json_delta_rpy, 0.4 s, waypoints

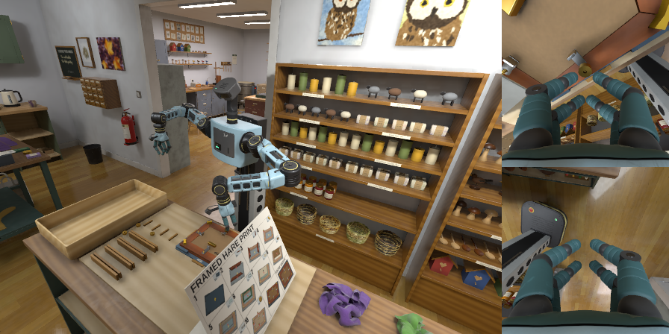R 322 -371 213, 0 0 -100, 38 -92 0, 12, tips 18 -14 131, 19 14 131, -19 14 131, -19 -14 131. L 346 348 77, -18 9 -98, -42 -91 0, 19, tips 19 18 130, 19 -18 131, -19 -8 127, -19 9 128. Base. Camera 898 1031 787, -63 -65 -42, -73 69 4

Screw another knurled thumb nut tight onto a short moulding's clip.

{"right": {"position": {"x": -0.1, "y": -0.1, "z": 0.0}, "index": {"index_x": 0.0, "index_y": -0.1, "index_z": 0.0}, "middle": {"middle_x": 0.0, "middle_y": -0.1, "middle_z": 0.0}, "ring": {"ring_x": 0.0, "ring_y": -0.1, "ring_z": 0.0}}, "left": {"position": {"x": -7.3, "y": 6.6, "z": 99.4}, "rotation": {"roll": -2.9, "pitch": -6.5, "yaw": 4.1}, "grip": 0.19, "thumb": {"thumb_x": -1.0, "thumb_y": 1.2, "thumb_z": 1.2}, "index": {"index_x": 0.0, "index_y": -1.0, "index_z": 0.0}, "middle": {"middle_x": 0.0, "middle_y": -9.7, "middle_z": 3.3}, "ring": {"ring_x": 0.0, "ring_y": 8.7, "ring_z": 3.3}}, "base": {"forward": 0.0, "left": 0.1, "turn_left": 0.0}}
